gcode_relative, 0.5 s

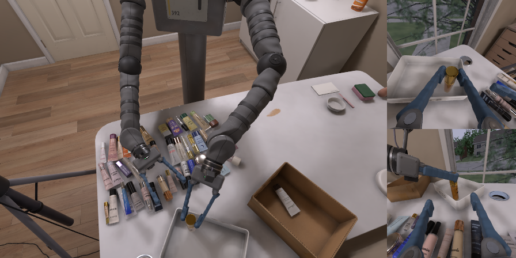R 775 74 99, 60 77 -21, 79 -62 0, 100. L 863 170 126, 84 -22 -50, -26 -97 0, 31. Camera 1012 218 818, -57 -13 -81, -20 98 -2

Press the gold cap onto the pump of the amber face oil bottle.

T1 G91 G1 X0.0 Y-0.1 Z0.0
T2 G91 G1 X0.0 Y-0.1 Z0.0 A0.0 B0.0 C0.0 S0.7
